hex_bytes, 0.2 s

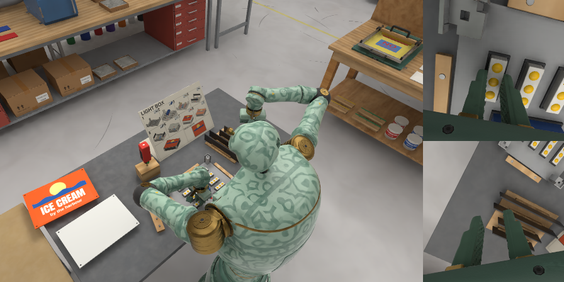R 231 992 994, 0 100 -1, -100 0 0, 25. L 9 1283 787, 0 100 0, -70 0 72, 17. Base. Camera 1305, 4 73 68, 100 -5 0

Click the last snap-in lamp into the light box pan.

800800800800800800C5F8018007F9800800800FFF800800800
